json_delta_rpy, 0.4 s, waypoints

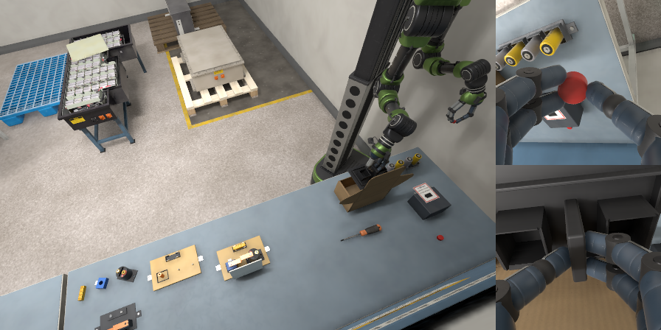R 221 -511 205, 15 -5 -99, 41 91 2, 6, tips 0 -12 144, 12 11 146, -12 11 146. L 370 -44 258, 1 -37 -93, 82 53 -20, 15, tips 0 14 145, 12 -18 147, -12 -18 147. Base. Camera 304 -1338 1196, -45 37 -82, 72 69 -7

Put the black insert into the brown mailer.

{"right": {"position": {"x": -11.4, "y": -33.3, "z": -15.9}, "rotation": {"roll": -3.4, "pitch": -5.1, "yaw": -1.8}, "grip": 0.00, "thumb": {"thumb_x": 0.0, "thumb_y": 21.1, "thumb_z": -11.1}, "index": {"index_x": 0.0, "index_y": -20.0, "index_z": -9.6}, "middle": {"middle_x": 0.0, "middle_y": -20.9, "middle_z": -10.0}}, "left": {"position": {"x": 0.7, "y": 0.1, "z": -0.2}, "grip": 0.00, "thumb": {"thumb_x": 0.0, "thumb_y": -8.4, "thumb_z": -3.0}, "index": {"index_x": 0.0, "index_y": 8.0, "index_z": -2.3}, "middle": {"middle_x": 0.0, "middle_y": 7.4, "middle_z": -2.3}}}
